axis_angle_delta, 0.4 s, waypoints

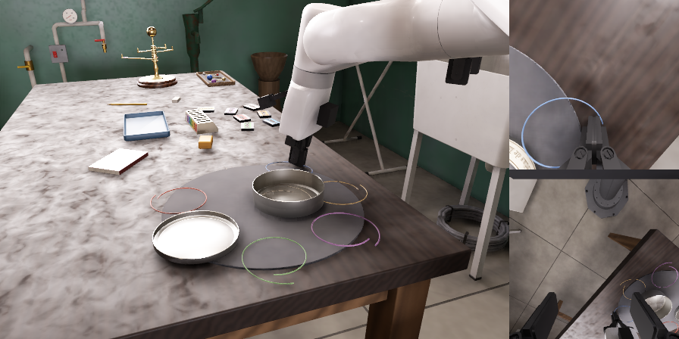R 442 -136 1024, 0 0 -100, 0 100 0, 89. L 700 -52 847, 16 -1 -99, -2 -100 1, 0. Camera 329 605 1155, 54 -73 -42, -81 -59 -1

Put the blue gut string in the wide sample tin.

right position: 0.0 0.0 0.0
left position: 0.2 3.5 9.9; rotation: 0.04 -0.02 -1.00 13.8
